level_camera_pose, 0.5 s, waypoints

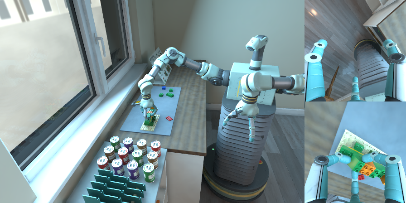R -80 753 1063, 0 100 0, 26 0 97, 32, tips 0 -20 133, 23 12 133, -23 12 133. L 396 601 712, 0 100 0, -90 0 45, 142, tips 0 82 147, 71 -41 147, -71 -41 147. Base. Camera 841, -4 51 86, 100 7 0
R480688516500600500526500597032t500500500i500500500m500500500 L599650428500600500410500545142t500500500i500500500m500500500 B500500500

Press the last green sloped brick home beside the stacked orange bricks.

R480688516500600500526500597015t500508495i486492491m515492491
